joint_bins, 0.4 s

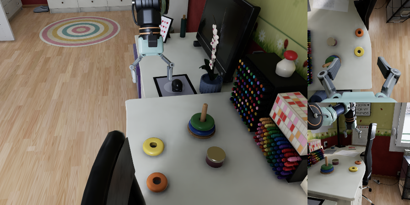R joints 13 20 92 6 -88 -12, 540 -103 294, 43 0 -90, 0 -100 0, 96. Torso joints 449. Camera 1149 -179 705, -77 10 -63, 13 99 0

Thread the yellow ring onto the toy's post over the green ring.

128 127 126 128 132 128 255 98
